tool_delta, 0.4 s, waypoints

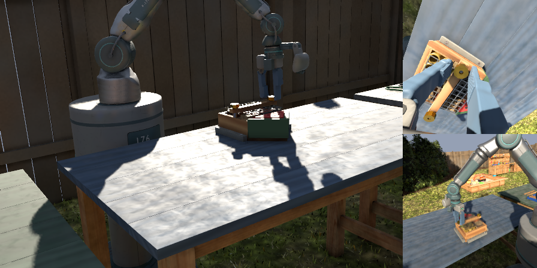R 248 316 1538, 4 100 -5, 77 -6 -64, 37. Base. Camera 1191, -1 28 96, 100 5 0

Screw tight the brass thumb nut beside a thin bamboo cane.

R513494500500505397500 B500500500
